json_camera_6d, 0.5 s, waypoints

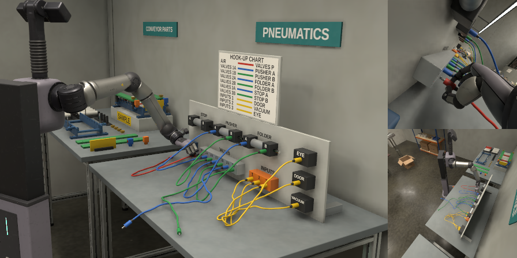R 11 128 2029, 49 87 3, 42 -21 -88, 3, tips 15 27 91, 15 47 92, 5 37 53, -8 36 47. Base. Camera 1488, 1 -97 -23
{"arm": {"position": [0.011, 0.128, 2.029], "rotation": [0.762, -0.445, 0.471, 0.423, -0.209, -0.882], "gripper": 0.003, "thumb": [0.015, 0.027, 0.091], "index": [0.015, 0.047, 0.092], "middle": [0.005, 0.037, 0.053], "ring": [-0.008, 0.036, 0.047]}, "base": [0.000, 0.000, 0.000]}

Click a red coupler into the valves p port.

{"arm": {"position": [0.017, 0.127, 2.033], "rotation": [0.761, -0.445, 0.471, 0.423, -0.208, -0.882], "gripper": 0.000, "thumb": [0.016, 0.040, 0.085], "index": [0.018, 0.035, 0.084], "middle": [0.005, 0.037, 0.053], "ring": [-0.008, 0.036, 0.047]}, "base": [0.000, 0.000, 0.000]}
